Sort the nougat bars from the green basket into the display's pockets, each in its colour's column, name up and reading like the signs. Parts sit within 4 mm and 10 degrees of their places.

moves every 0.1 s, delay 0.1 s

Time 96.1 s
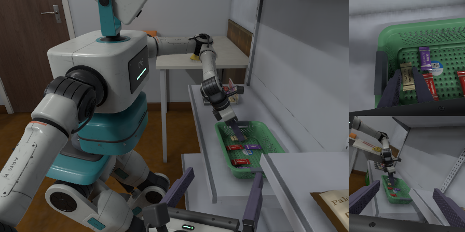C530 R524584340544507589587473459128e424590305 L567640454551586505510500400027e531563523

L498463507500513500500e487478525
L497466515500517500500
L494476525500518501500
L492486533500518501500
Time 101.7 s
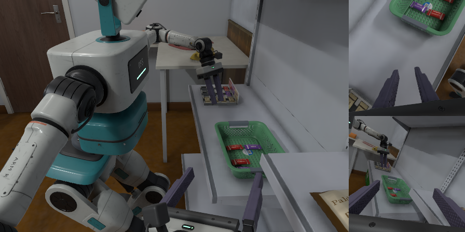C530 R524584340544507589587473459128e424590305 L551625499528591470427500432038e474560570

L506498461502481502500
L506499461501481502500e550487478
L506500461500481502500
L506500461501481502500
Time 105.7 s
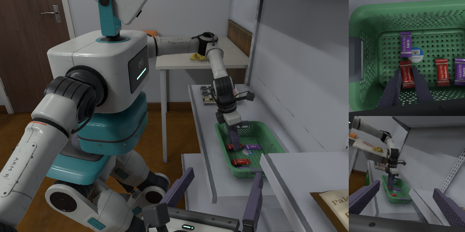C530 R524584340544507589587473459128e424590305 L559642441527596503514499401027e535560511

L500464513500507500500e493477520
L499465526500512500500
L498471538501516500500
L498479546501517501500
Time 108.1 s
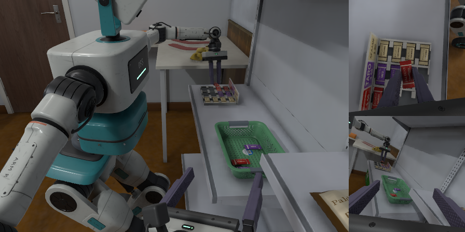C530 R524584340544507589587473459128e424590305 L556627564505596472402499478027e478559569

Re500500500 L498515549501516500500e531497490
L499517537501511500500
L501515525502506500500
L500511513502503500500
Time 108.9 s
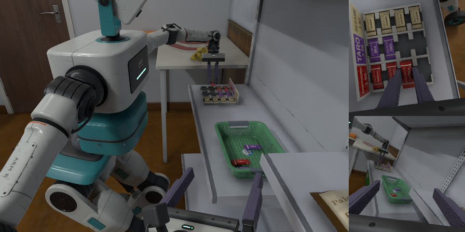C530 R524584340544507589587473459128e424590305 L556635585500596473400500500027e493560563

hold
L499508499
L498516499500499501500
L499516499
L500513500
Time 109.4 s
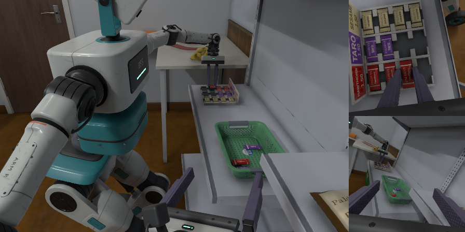C530 R524584340544507589587473459128e424590305 L555640584499596473400499499027e493561563

L500509500
L500507500500500500514
L500503500500500500505
L500501500
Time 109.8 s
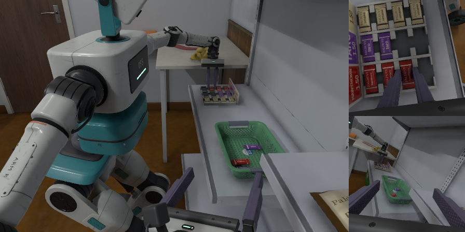C530 R524584340544507589587473459128e424590305 L555643584499596472400499499027e494562563

hold
hold
hold
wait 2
L499492500
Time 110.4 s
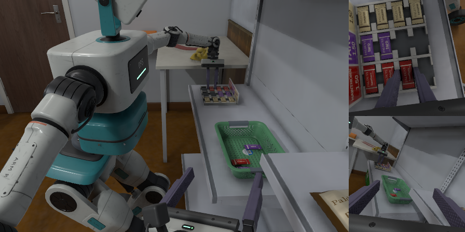C530 R524584340544507589587473459128e424590305 L555643584499596473400499499032e494562563

L500484498
L503478486499497500500
L505476471499493500500
L507478460498489500500
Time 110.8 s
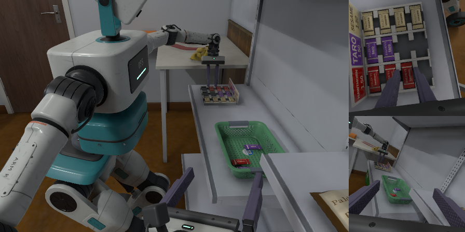C530 R524584340544507589587473459128e424590305 L555637582500596472400499497032e491560564

L508481454497485499506
L509484451496484499500
L508486450496483499500
L509488449496483499500
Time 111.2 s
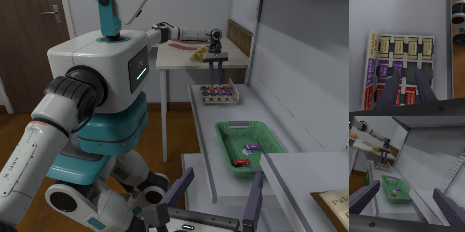C530 R524584340544507589587473459128e425590305 L559629562507595470403500477038e481559568

L509489449496483499500
L509491448496484499500
L508493449496484499500
L509494449496483498500
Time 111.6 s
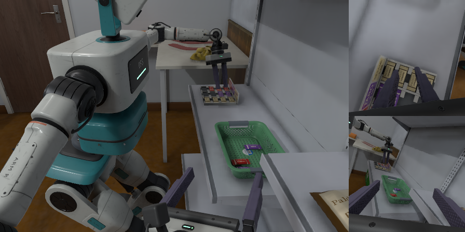C530 R524584340544507589587473459128e425590305 L562624540516594469412500453038e477559569

L509495450497483498500
L509496450497484498500
L509497449497484498500
Re500500500 L509498450497484498500e522494493
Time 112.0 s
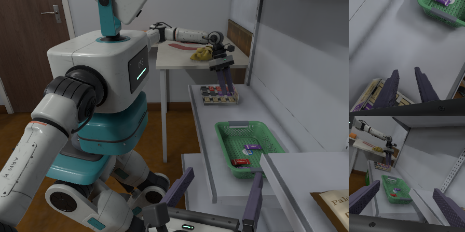C530 R524584340544507589587473459128e424590305 L566622517527592471427500432038e480559568

L509499450497484498500
L509499450498483497500
L508501450498483497500
L509500451498484497500
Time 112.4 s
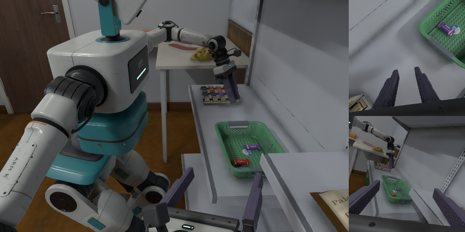C530 R524584340544507589587473459128e424590305 L570621495537590476446500416038e492556564

L509501451498484497500e544491470
L509503451498484497500
L509503451499484497500
L509505452499484497500
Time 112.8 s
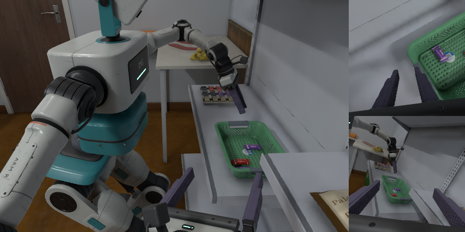C530 R524584340544507589587473459128e425590305 L574622473546587484467500405038e511553551

L509508452499484497500
L508513454499484497500
L507517457499486497500e527507446
L505519469499491498500
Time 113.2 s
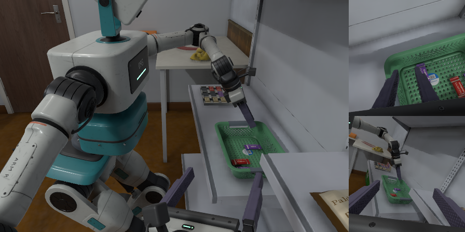C530 R524584340544507589587473459128e425590305 L578626451552585496491500400038e529555527

L503519482500495499500
L502513492
hold
hold
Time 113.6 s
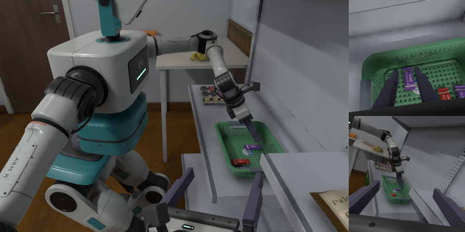C530 R524584340544507589587473459128e424590305 L579633442553585501501500400038e534558514

hold
L499510500
L499519500500499500500
L500521500
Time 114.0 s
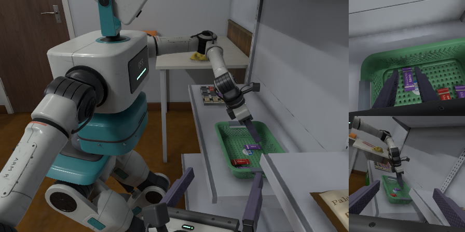C530 R524584340544507589587473459128e424590305 L579635442554584501501500400038e534559514

L500518500
L500513500
L500508500
L500504500
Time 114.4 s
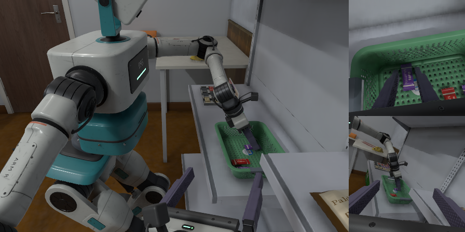C530 R524584340544507589587473459128e424590305 L579643442553585501502500400038e534564512

hold
hold
L500500500499500500485
hold
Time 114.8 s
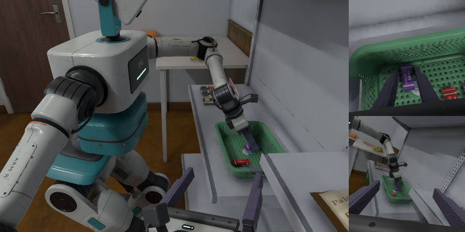C530 R524584340544507589587473459128e424590305 L579644442553584501502500400038e534565512

hold
hold
hold
hold
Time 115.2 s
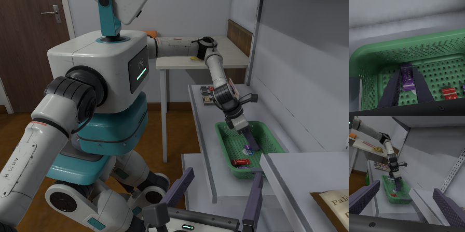C530 R524584340544507589587473459128e424590305 L579644442554584500502499400027e534565513

hold
L500500500501500500495
hold
L500500500500500500500
hold
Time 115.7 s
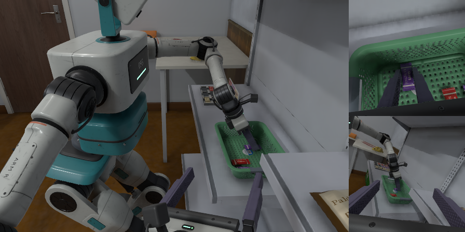C530 R524584340544507589587473459128e424590305 L579644441554584501502500400027e534565512

L500499501
L500492500
L500483501500501500500
L499473505500504500500
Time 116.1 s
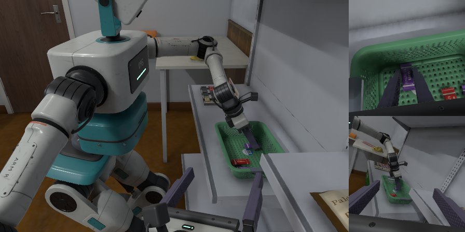C530 R524584340544507589587473459128e424590305 L579641442554584501502500400027e534564513

Re500499500 L498465511500507500500e493477523
L495466524500512500500
L493472535500516500500
L492480542500517500500
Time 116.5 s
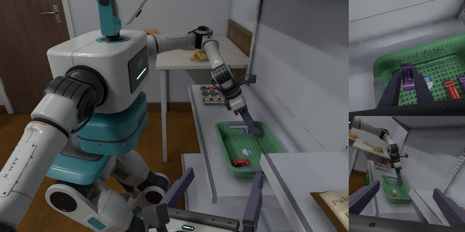C530 R524584340544507589587473459128e424590305 L577627450553584493487500401027e530556524

L491486545500517501500
L491491546500517501500
L491494547500517500500
L490498548501517500500
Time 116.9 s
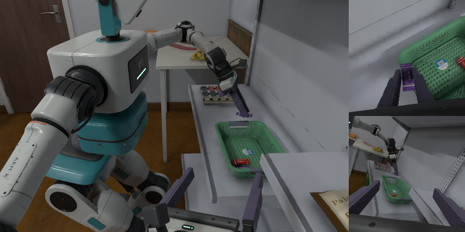C530 R524584340544507589587473459128e424590305 L574621470549584479462499408027e513554549

L490499548501518500500
L491500548500518500500
L491501549500518500500
L491502549501518500500
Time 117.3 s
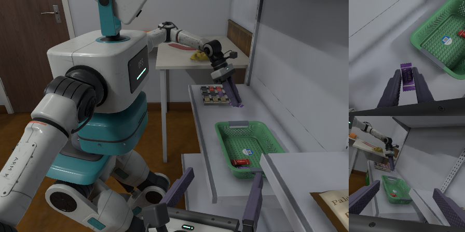C530 R524584340544507589587473459128e424590305 L569621491542584466439499421027e489557565

L491502548501518500500
L490503548501518500500
L490504549501518500500
L490504548501518500500
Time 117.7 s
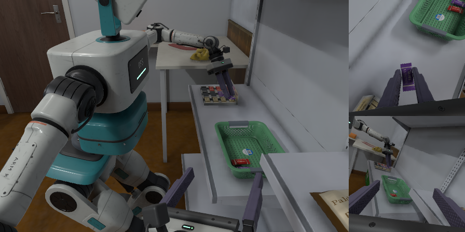C530 R524584340544507589587473459128e424590305 L565622513532584456420500440027e475560570

L490505548501518500500
L490507549501519500500
L491508549500519500500
L491509548501518500500
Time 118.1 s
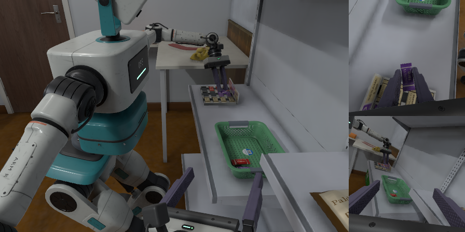C530 R524584340544507589587473459128e424590305 L561624535519584449406500465027e473560570

L490511547501518500500
L491513547501518500500e528498493
Re500498499 L492516545501517500500e535498489
L494518534502512500500
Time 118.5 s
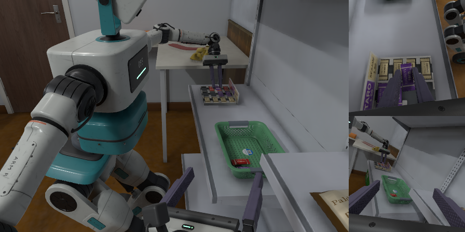C530 R524584340544507589587473459128e424590305 L557629556505583445400500491027e482560568

L496516522502506500500
L497511511
hold
hold
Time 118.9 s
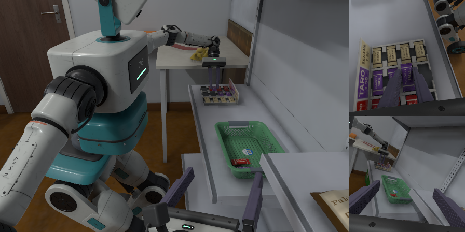C530 R524584340544507589587473459128e424589305 L556634564501584446400500499027e492561564

hold
L499509500
L499516500
L500516500
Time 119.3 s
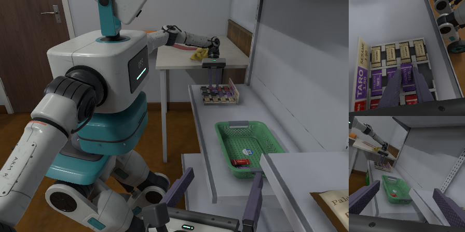C530 R524584340544507589587473459128e424589305 L555637564500584446400500499027e492561564

L500512501501500500500
L500509501
L500507500500500500515
L500503500500500500505
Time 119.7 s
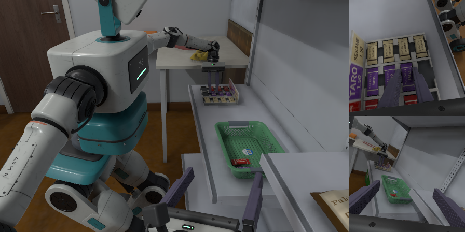C530 R524584340544507589587473459128e424589305 L555642564500585447400500500027e493563563

L499501500
hold
hold
hold
L500492500
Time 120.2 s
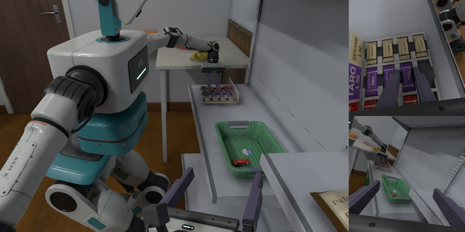C530 R524584340544507589587473459128e424589305 L555643564500585447400500500032e493563563

L500484497
L501479485500497500500
L501478471500493501500
L502481459500488500500
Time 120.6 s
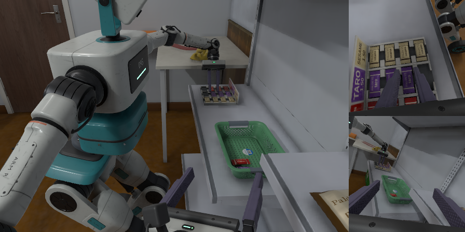C530 R524584340544507589587473459128e424589305 L555637561501585447400500498032e489561565

L502485453501484500500
L502487450501483500500
L503489449500483500500
L503491449499483500500
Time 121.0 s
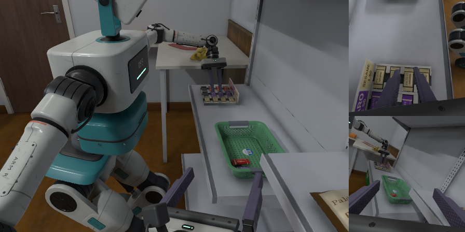C530 R524584340544507589587473459128e424589305 L556630542513586451403500476032e473560570

L502492449500483501500
L502493449500483501500
L502494449500483501500
L502496449500483501500
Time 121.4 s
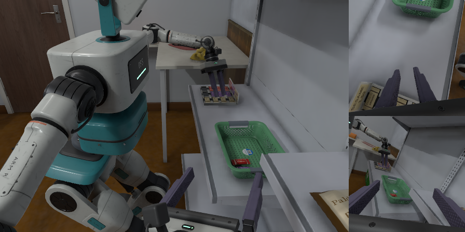C530 R524584340544507589587473459128e424589305 L557626519525587456413501452032e469560571

L503496449500483501500
L503497449500483501500
Re500500500 L503498450500482500500e537494491
L502499450500482501500e544489486
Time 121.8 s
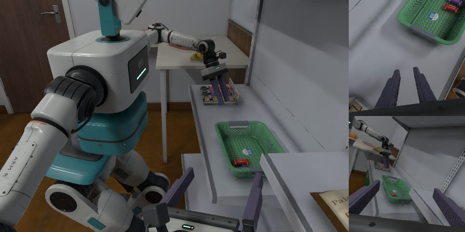C530 R524584340544507589587473459128e424589305 L558624497534587465428500431032e478560569

L503498451500483501500e553489477
L502500451500483501500e556490470
L502500450500483501500e558492462
L503500450500483501500e557494454
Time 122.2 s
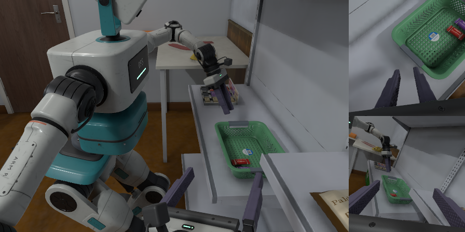C530 R524584340544507589587473459128e424589305 L559624474541588476448500414032e501555559

L503501450499482501500e553493445
L503502450499482501500
L503502450500483501500
L502503450500484501500
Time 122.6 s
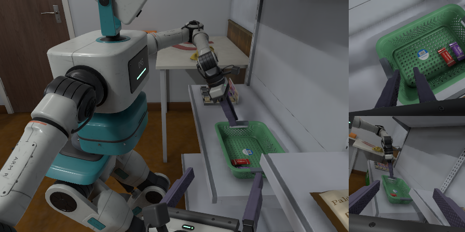C530 R524584340544507589587473459128e424589305 L560624452544589487473500404032e524552535

L502505450500484501500
L502508451500484500500
L502512454499485500500e510508440
Re501502501 L501516466499490500500e504508456
